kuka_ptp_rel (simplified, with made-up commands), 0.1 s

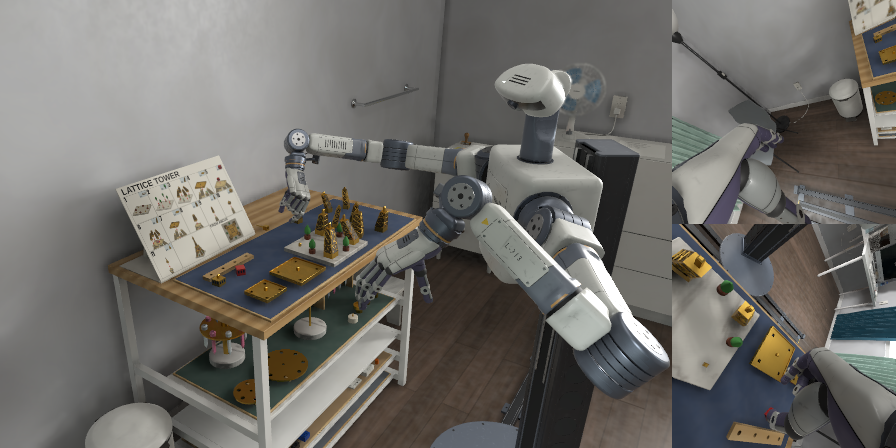R joints 80 48 -67 62 105 -91 -129, 650 -350 165, 52 6 -86, -61 73 -31, 23, tips 15 20 125, 15 74 125, 6 43 74, -10 40 66, -21 40 59. L joints 20 81 16 131 83 -94 39, 406 363 299, 0 0 -100, -100 0 0, 96, tips 15 12 123, 21 -106 124, 4 -106 125, -13 -107 122, -28 -104 102. Torso joints 657. Base. Camera 530 1212 806, -2 -92 -40, -100 1 1

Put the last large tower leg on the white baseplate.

R: PTP_REL {A1 -0.79, A2 3.01, A3 0.25, A4 4.14, A5 -0.25, A6 1.10, A7 5.01}
R: GRIP(23.8)
L: PTP_REL {A1 -0.01, A2 0.00, A3 -0.03, A4 -0.05, A5 -0.02, A6 0.04, A7 -0.04}
